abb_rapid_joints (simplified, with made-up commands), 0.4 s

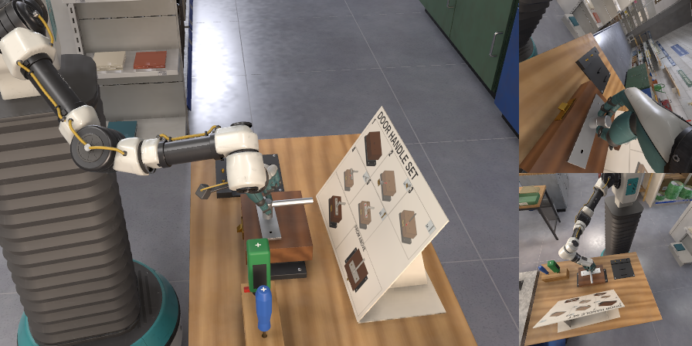R joints 31 47 65 83 -91 -101, 496 -477 119, 34 1 -94, 14 99 6, 16, tips 15 29 124, 25 60 126, 6 61 125, -10 43 56, -22 42 51. Torso joints 448. Base. Camera 240 -1517 1010, 18 78 -60, 97 -24 -1
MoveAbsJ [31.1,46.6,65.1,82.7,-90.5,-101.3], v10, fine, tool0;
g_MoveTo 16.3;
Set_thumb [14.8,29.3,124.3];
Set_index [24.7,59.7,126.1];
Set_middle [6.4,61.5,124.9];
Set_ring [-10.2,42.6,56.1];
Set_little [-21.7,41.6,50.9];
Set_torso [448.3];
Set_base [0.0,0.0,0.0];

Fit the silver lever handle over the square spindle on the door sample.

MoveAbsJ [30.8,47.3,66.7,83.5,-90.8,-100.0], v30, fine, tool0;
g_MoveTo 1.8;
Set_thumb [17.1,44.3,119.5];
Set_index [22.8,51.2,123.3];
Set_middle [6.1,55.9,122.7];
Set_ring [-10.3,42.8,56.0];
Set_little [-21.1,40.8,51.3];
Set_base [0.1,0.1,0.0];
